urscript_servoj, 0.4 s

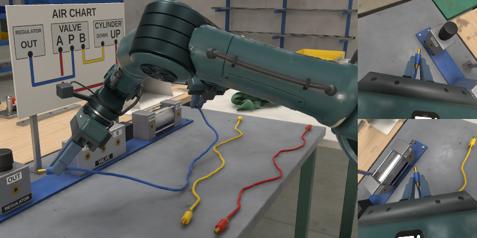R joints 70 39 -62 86 -145 91 -101, 632 -309 110, 53 -37 -77, -65 -76 -9, 14. L joints 111 25 -127 80 -107 74 -75, 630 266 112, 43 48 -76, 74 -68 0, 14. Torso joints 361. Base. Camera 46 796 433, 49 -83 -29, -86 -51 0
servoj([1.2185, 0.6883, -1.0906, 1.5093, -2.5378, 1.5910, -1.7641]) # right
rq_move(222) # right
servoj([1.9287, 0.4427, -2.2099, 1.3916, -1.8720, 1.2912, -1.3060]) # left
rq_move(222) # left
set_torso([0.361])
set_base([0.000, 0.000, 0.0000])

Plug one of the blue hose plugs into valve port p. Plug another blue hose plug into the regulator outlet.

servoj([1.2105, 0.5280, -1.1444, 1.4774, -2.5591, 1.4843, -1.8046]) # right
rq_move(255) # right
servoj([1.8741, 0.5602, -2.1727, 1.4259, -1.9932, 1.1029, -1.5260]) # left
rq_move(255) # left
set_torso([0.360])
set_base([0.000, 0.000, 0.0001])
